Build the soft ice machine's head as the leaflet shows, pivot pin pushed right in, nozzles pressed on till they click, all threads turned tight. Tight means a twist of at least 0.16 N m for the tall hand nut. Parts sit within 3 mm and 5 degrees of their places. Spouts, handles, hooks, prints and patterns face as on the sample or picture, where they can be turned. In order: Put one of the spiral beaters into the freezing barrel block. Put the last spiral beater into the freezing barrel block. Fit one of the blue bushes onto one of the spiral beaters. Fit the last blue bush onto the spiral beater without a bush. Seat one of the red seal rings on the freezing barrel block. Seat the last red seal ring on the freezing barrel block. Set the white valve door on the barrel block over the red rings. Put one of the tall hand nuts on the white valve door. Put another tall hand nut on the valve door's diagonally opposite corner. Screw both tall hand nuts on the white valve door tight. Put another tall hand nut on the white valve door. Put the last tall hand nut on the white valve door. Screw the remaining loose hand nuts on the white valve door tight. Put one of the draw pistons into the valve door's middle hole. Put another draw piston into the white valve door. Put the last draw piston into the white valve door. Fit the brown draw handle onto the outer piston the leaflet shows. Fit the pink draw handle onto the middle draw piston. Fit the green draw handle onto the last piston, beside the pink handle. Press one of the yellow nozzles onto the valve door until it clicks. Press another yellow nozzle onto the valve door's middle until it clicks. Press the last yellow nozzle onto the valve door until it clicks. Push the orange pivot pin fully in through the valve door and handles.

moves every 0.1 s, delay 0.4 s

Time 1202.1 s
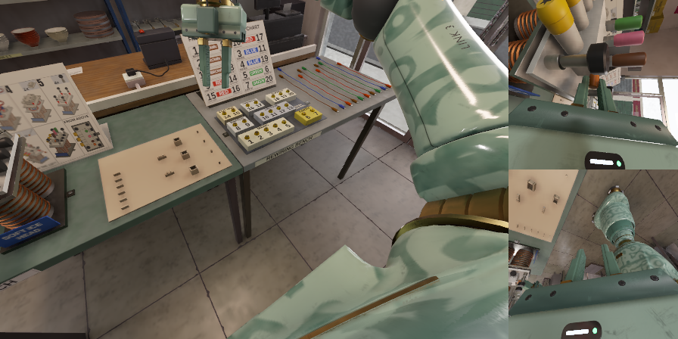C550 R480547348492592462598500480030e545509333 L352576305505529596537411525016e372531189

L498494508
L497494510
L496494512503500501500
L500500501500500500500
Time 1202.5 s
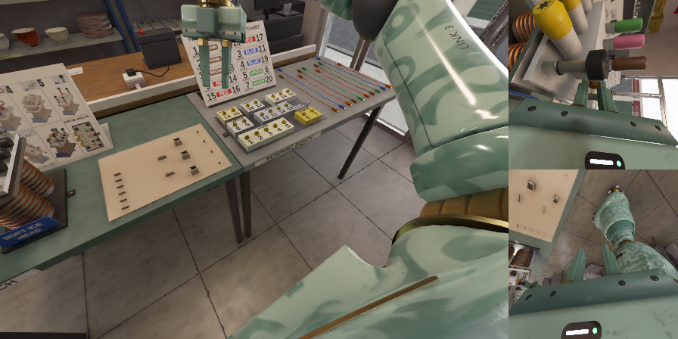C550 R480547348492592462598500480030e545510333 L350576307505529596537411525016e371530192

hold
hold
hold
hold
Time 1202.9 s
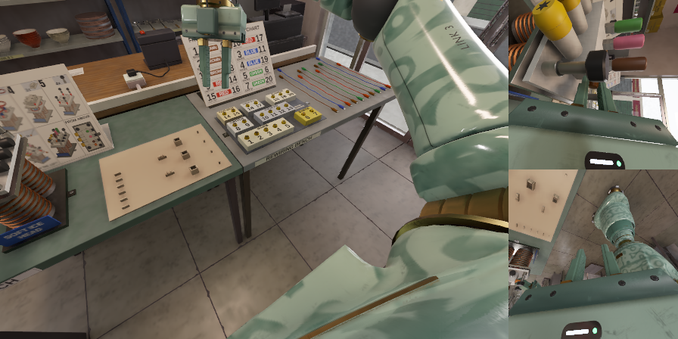C550 R479547348492592462598500480030e545510334 L350576307505529596537411525016e371531194

hold
L500500500
hold
hold
hold
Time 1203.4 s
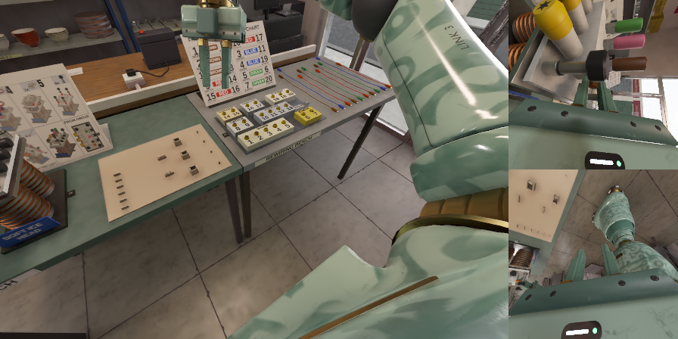C550 R480548348492592462598500480030e545510333 L350576306505529596537411525016e371530192

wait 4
L500500499500500500510
L500500499500500500505
hold
hold
L501498499
L505499494
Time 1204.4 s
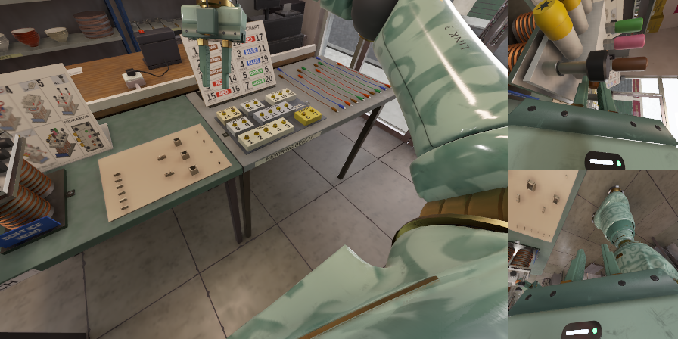C550 R480548348492592462598500480030e545510333 L350576306505529596537411525022e371531192

L509500488
L513499481
L515497476
L514487477
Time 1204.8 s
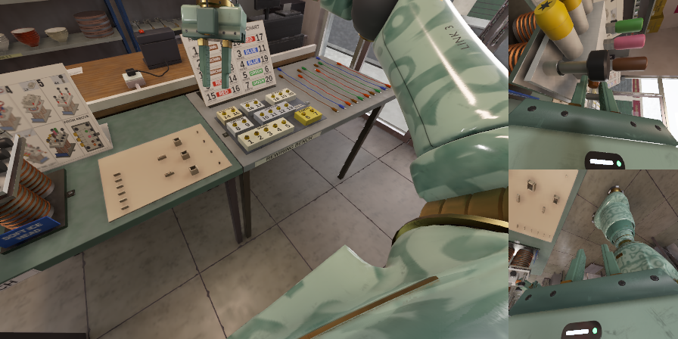C550 R480548348492592462598500480030e545510333 L350576306505529596537411525021e371530192

L512477481499500500540
L510477487499500500540
L507483492500500500539
L503491496
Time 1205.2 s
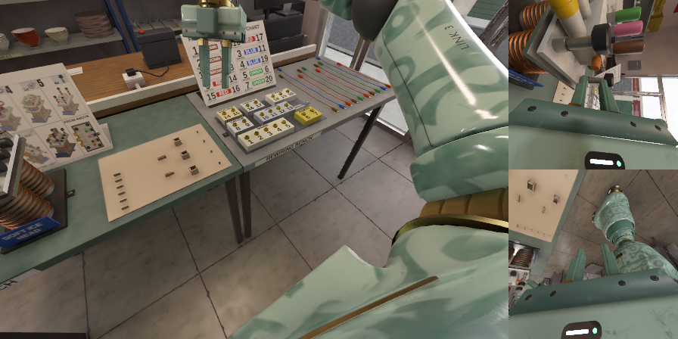C550 R480548348492592462598500480030e545510333 L356575297505529596537410525021e372531182

L501497498
hold
hold
L500499500
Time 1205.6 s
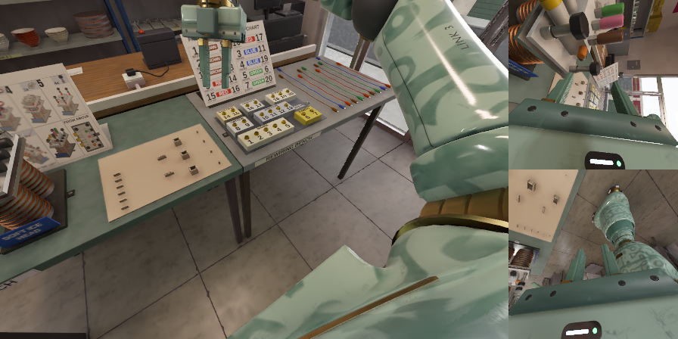C550 R480548348492592462598500480030e545510333 L360567292504529596537411526069e374526174

hold
hold
hold
hold
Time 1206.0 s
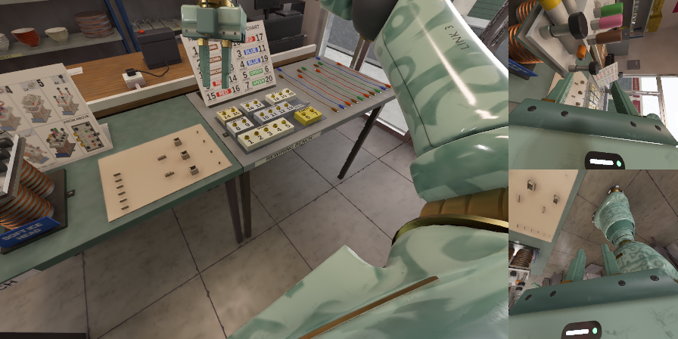C550 R480548348492592462598500480030e545510333 L360566292504529596537411526069e374526173

hold
hold
hold
hold
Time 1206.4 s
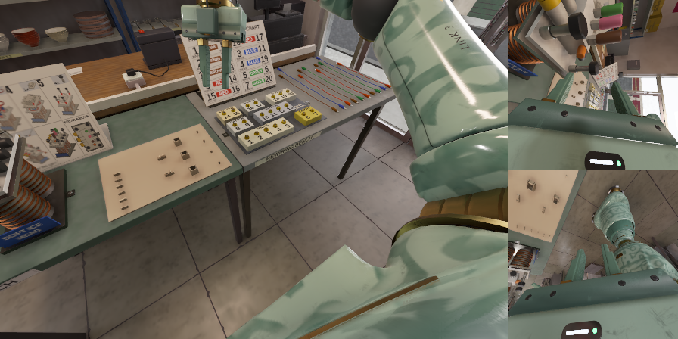C550 R480548348492592462598500480030e545510333 L360566292504529596537411526069e374526173

done
